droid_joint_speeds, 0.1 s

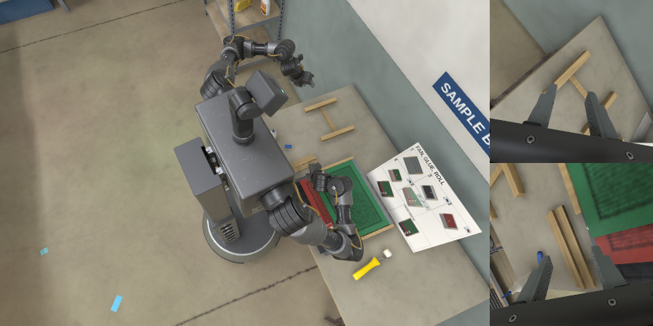R joints 32 30 -59 126 -73 -49 -15, 368 -70 879, 26 47 -85, -20 -83 -52, 54. L joints 47 53 -49 111 -68 -41 -22, 569 329 966, 56 -10 -82, 45 -80 41, 40. Torso joints 830. Base. Camera -105 -370 2161, 15 35 -92, 90 -44 -3

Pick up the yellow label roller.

[-0.67, 0.10, 1.01, -0.11, 0.13, 0.38, -0.95, 0.51, -0.02, 0.00, 0.00, -0.01, 0.02, -0.01, -0.02, 0.64, 0.007, 0.000, 0.000, 0.00]
